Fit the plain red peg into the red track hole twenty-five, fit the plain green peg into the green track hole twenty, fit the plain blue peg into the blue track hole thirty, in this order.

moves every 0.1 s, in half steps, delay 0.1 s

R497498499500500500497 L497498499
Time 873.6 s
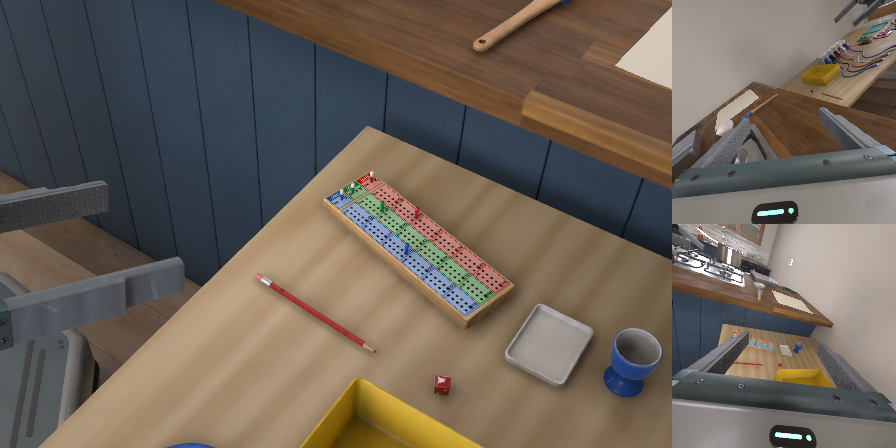C548 R468626359582523552556476421128e371684320 L492626519550529418415534460128e379626599

R501500502499500503500
R505500507497500508492
R511500517496502517500
R517502526493502526491
R524504538491504536500
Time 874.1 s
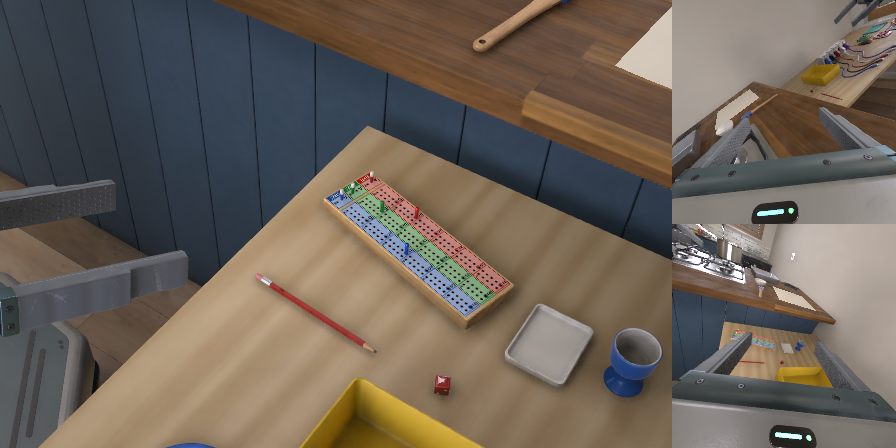C548 R469626360581528551557478421108e373682318 L492626519550529418415534460128e379626599

R531508544487504542489
R536512550486506545500
R540518557484510545488
R546530566484512545500e640404495
R553540578485516543489e650426534
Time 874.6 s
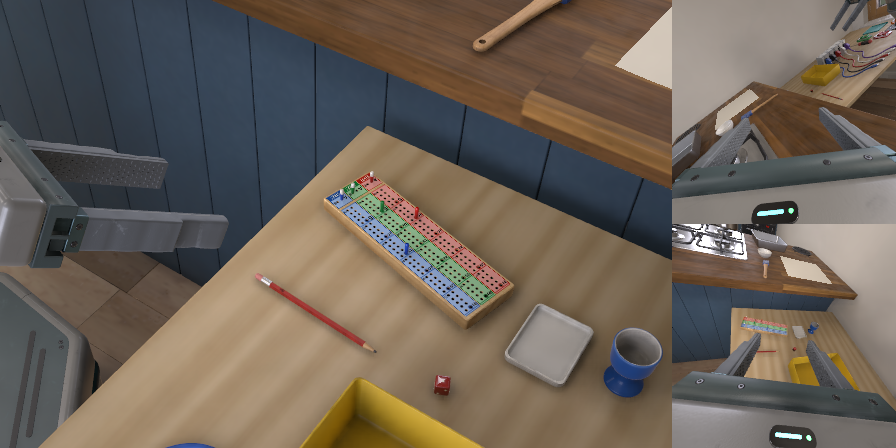C548 R477629371571555544559488420085e393664306 L492626519550529418415534460128e379626599

R559552588485516538500e640440551
R564560595488518533491e623440547
R565568597490518528500e601440541
R566574594492518523491e588460551
R568578593494518517500e577492572
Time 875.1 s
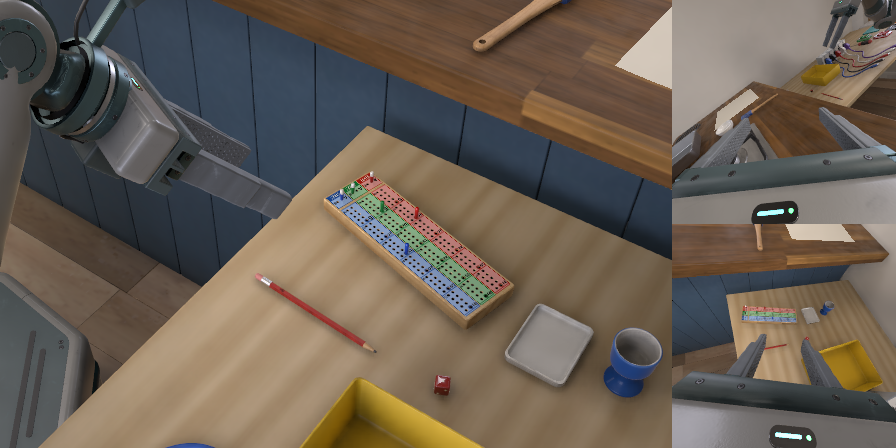C548 R489641388559575530551494414056e419650313 L492626519550529418415534460128e379626599

R568582593496516512491e565522592
R570584593497516510500
R569586591499516509491
R570588588499516507500e539530592
R569590586500514506491e534526590
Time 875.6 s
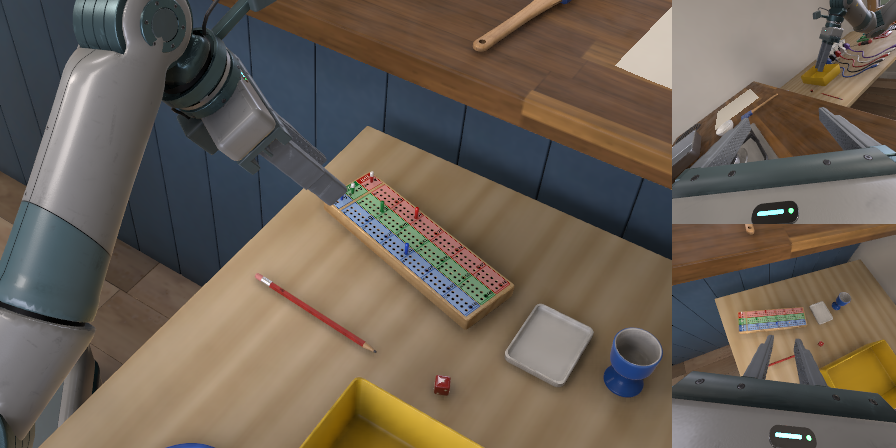C548 R504658406554581521541496409038e433651329 L492626520550529418415534460128e379626599

R571590584500512506500
R572590583500510506493
R570586577500510506500
R565580571502508506500
R557570561502506506500
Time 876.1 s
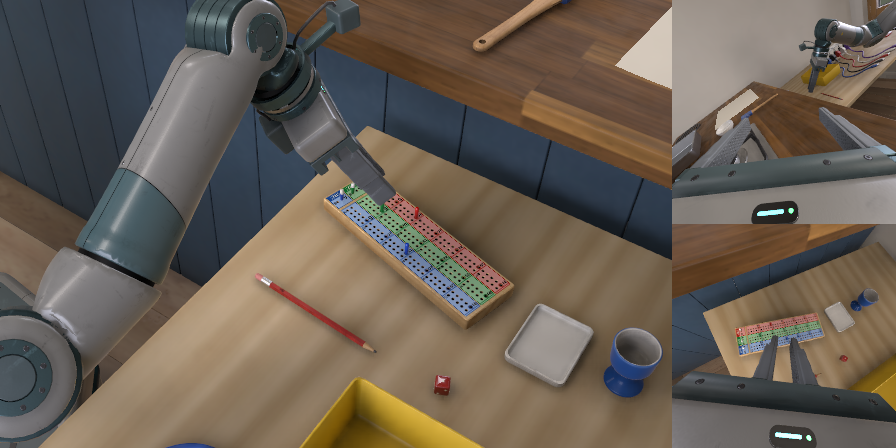C548 R518676422551584515533498405022e440655347 L492626520550529418415534460128e379626599

R550562553502506504500
R543556547502504504500
R539550543502504504500
R534540536
R525530529
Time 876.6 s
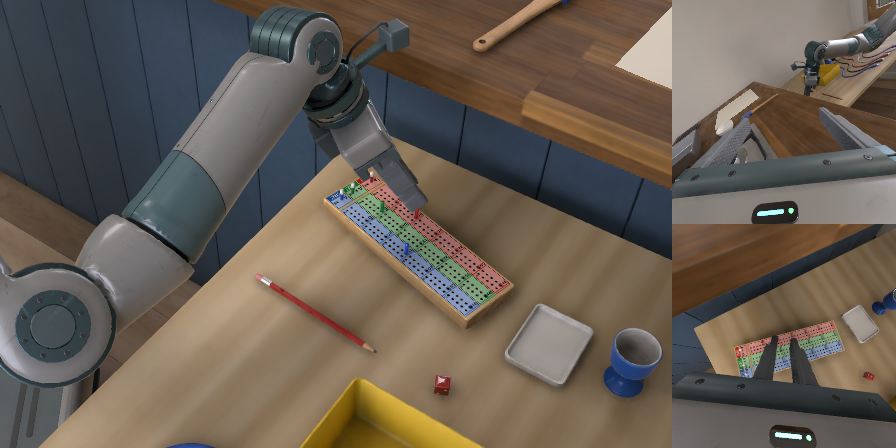C548 R528688432548586514529499404022e443657360 L492626520550529418415534460128e379626599

R516520517
hold
hold
hold
hold
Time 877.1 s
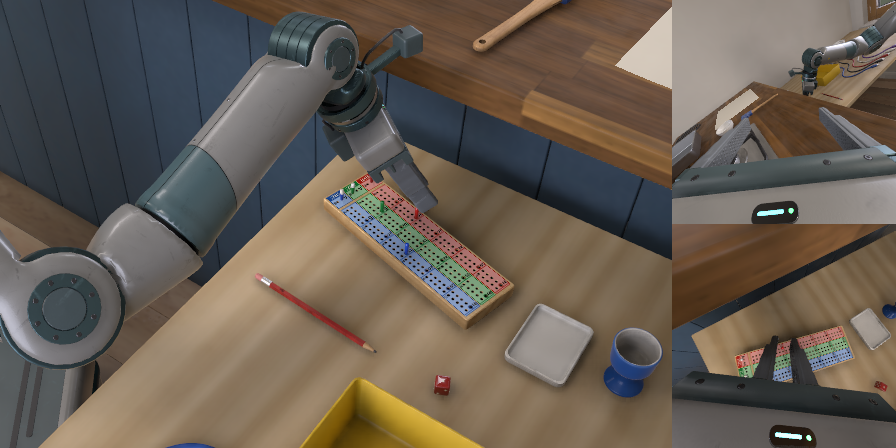C548 R531691435548586514529500404022e444657365 L492626520550529418415534460128e379626599

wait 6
R497496497
hold
hold
hold
R498500496501502502497
R498508496
R497516497
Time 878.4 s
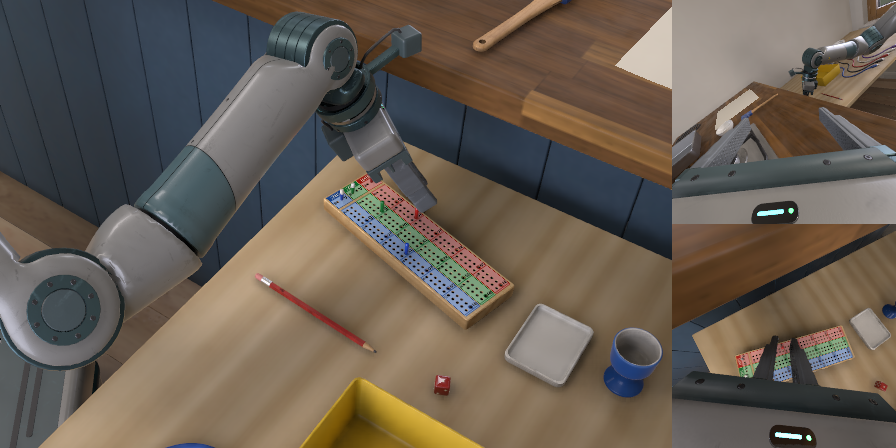C548 R531691435548586514528500404019e444657365 L492626520550529418415534460128e379626599

R497522499500500500500
R497524499500500500496
R497520499
R497518499
hold
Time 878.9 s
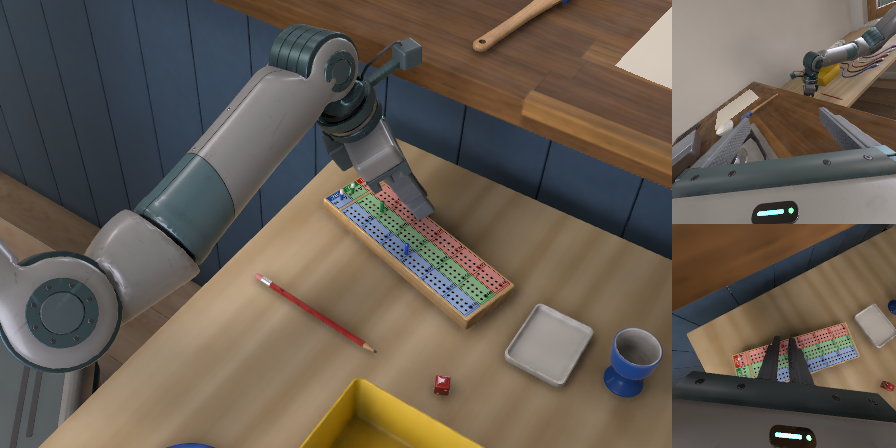C548 R531695435548587514528500404015e443659365 L492626520550529418415534460128e379626599

hold
hold
R499500498502500499485
hold
hold
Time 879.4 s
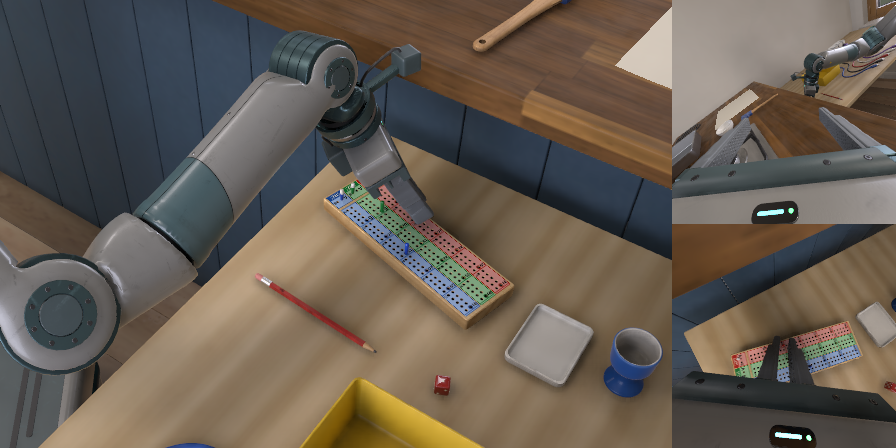C548 R531697435548587514528500404014e442659365 L492626520550529418415534460128e379626599

hold
hold
hold
R497496499501482497500
R497492499502466495500
R497492499501454493500
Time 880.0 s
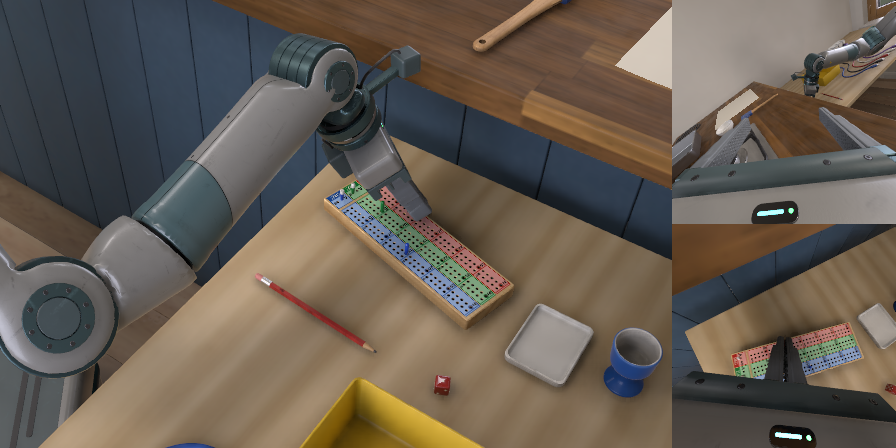C548 R531697435548586517532501405003e442659364 L492626520550529418415534460128e379626599

R496492500504450494500
R496492502502448495500
R496494502501448497500
R496494502499448498500
R496494500499452498500
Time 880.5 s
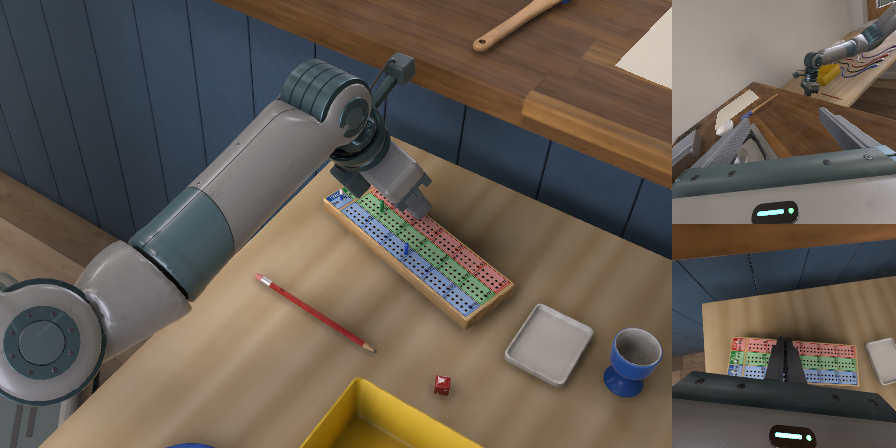C548 R530697435541585533563500422003e442657356 L492626520550529418415534460128e379626599

R497494499501480497500
R498496496502512499500
R498496496502536499500e492520518
R498496496501548502500
R500496496503552501500
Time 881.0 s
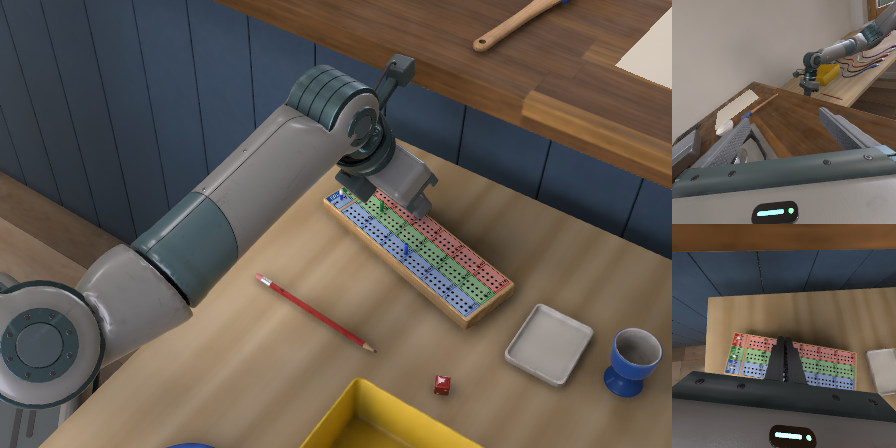C548 R530696435541584535565500424003e442656354 L492626520550529418415534460128e379626599

R500494496503554501500
R500496496503552501500
R500496496502548499500
R499496498500520500500
R498494501499488498500
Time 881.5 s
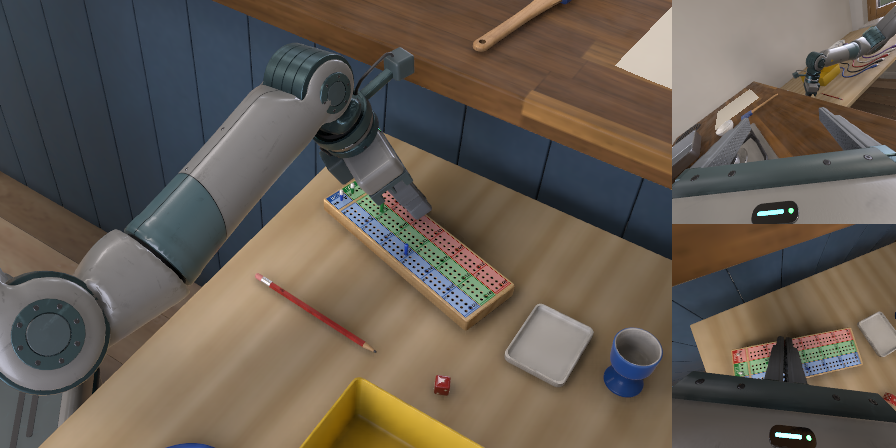C548 R531696435550585520534502406003e441660361 L492626520550529418415534460128e379626599

R498494501499464498500
R497494499499452498500
R497496499499448498500
R496496502499446498500
R496496502499448498500
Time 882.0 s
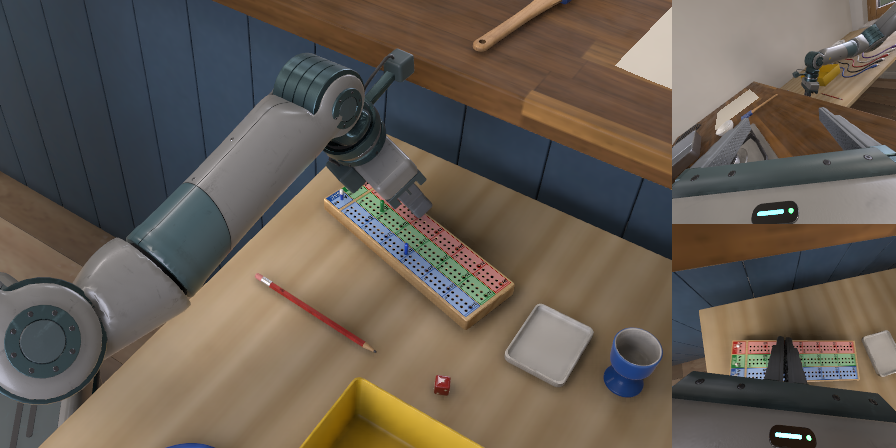C548 R531696435544584531557500418003e441658357 L492626519550529418415534460128e379626599

R496494502499454498500
R497494499500480500500
R498496496500512500500
R498496496501536502500
R498496496501548502500e493522526
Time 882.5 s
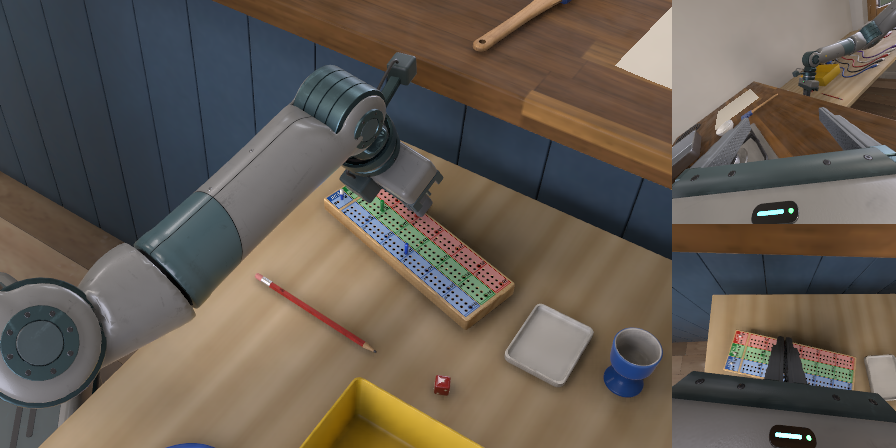C548 R530695435539584537569500428003e443654354 L492626520550529418415534460128e379626599

R500496496501552502500
R500496496501552502500
R501496497499544503500
R501494497497536503500
R499494498497530503500
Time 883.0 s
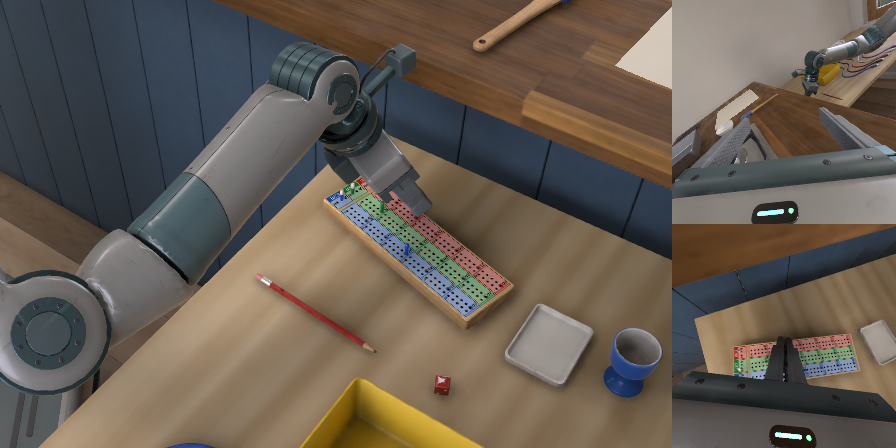C548 R531695435547585523542501409003e442658359 L492626520550529418415534460128e379626599

R499492498497526503500
R498494496499518503500
hold
hold
R499498498500502500500
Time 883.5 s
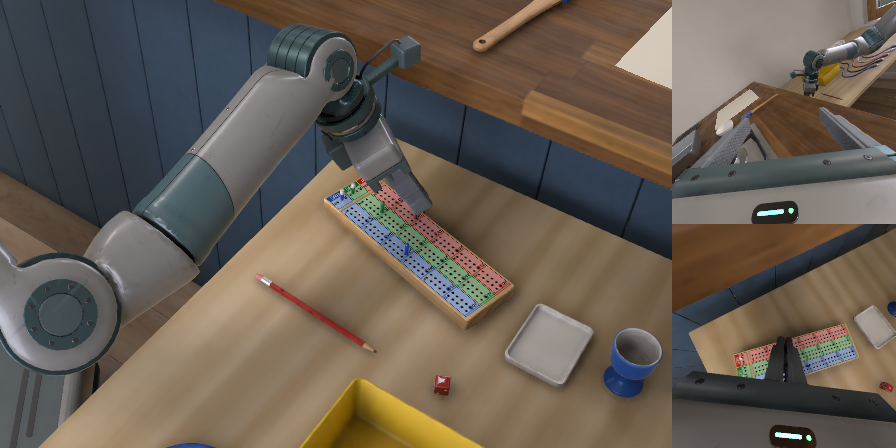C548 R531694435548586515529500404003e443658364 L492626520550529418415534460128e379626599

hold
hold
R499486498
R501476493
R512474482
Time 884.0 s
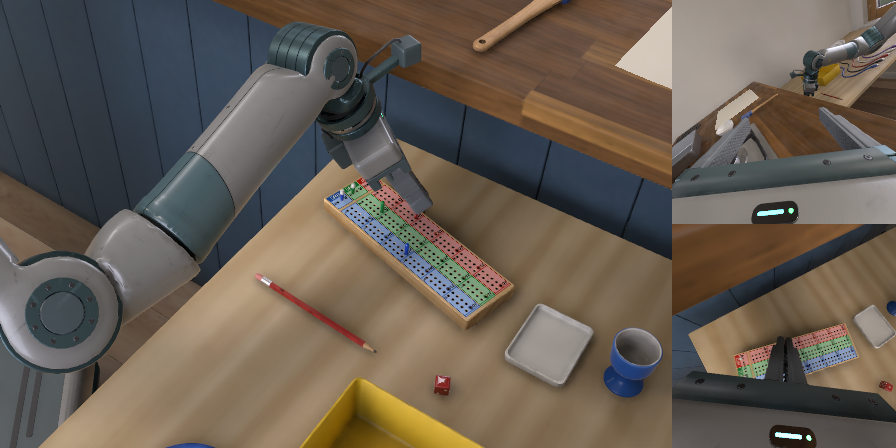C548 R531694435548587514528500404003e443658364 L492626520550529418415534460128e379626599

R525480466
R543488446
R555492433
R561496426
R559498427
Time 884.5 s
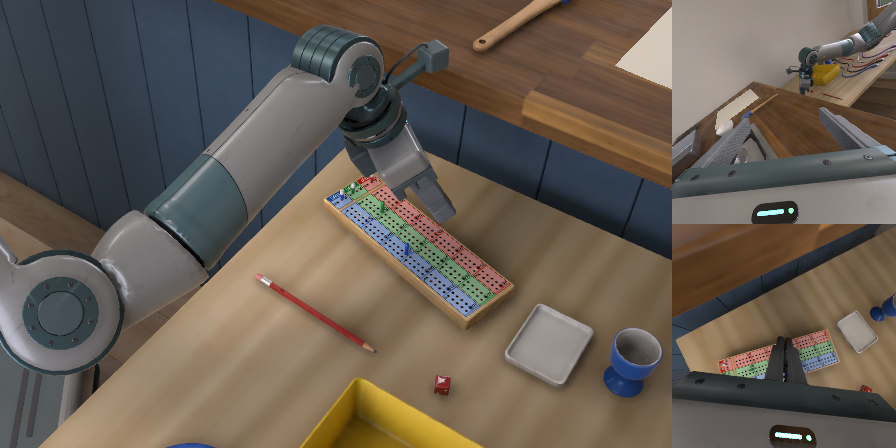C548 R538690427548587514528500404003e445654361 L492626520550529418415534460128e379626599

R551500434
R541502447
R528508463
R515514479
R504512490
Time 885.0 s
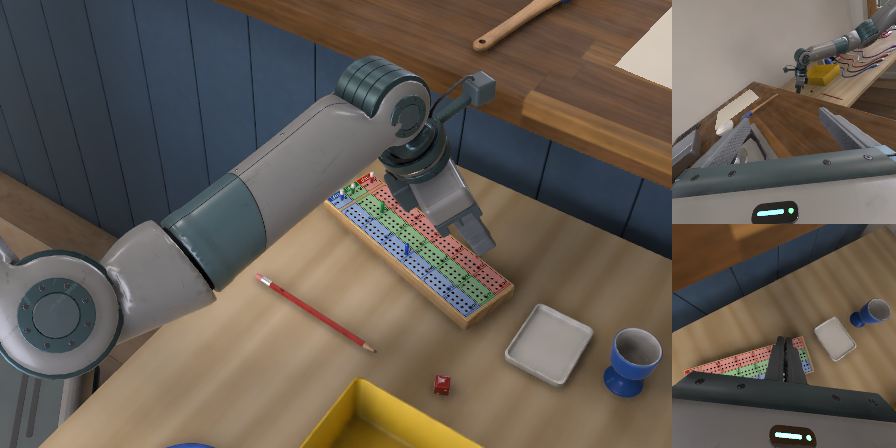C548 R547692416548587514528500404003e447650358 L492626520550529418415534460128e379626599

hold
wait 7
R499498498
R502500499
R502504499
R500506500
